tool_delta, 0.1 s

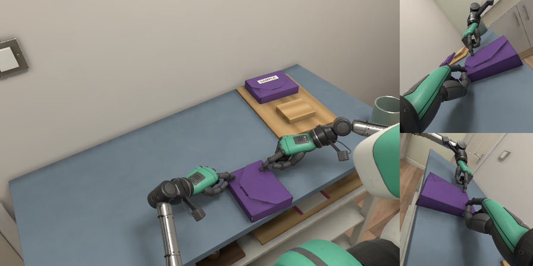R 182 802 730, -37 93 -2, -93 -37 -3, 0, tips 32 78 95, 29 108 122, 5 41 64, -10 38 59, -22 37 54. L -14 809 659, 29 91 28, -65 40 -64, 0, tips 33 -78 94, 29 -110 121, 5 -40 64, -10 -37 59, -22 -37 54. Base. Camera 822, -5 66 75, 100 8 0

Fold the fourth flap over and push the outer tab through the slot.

R501504503500500500500t500500499i499500500m500500500r500500501l500500500 L500502504498500500500t500500500i500509503m500500500r500500500l500499500
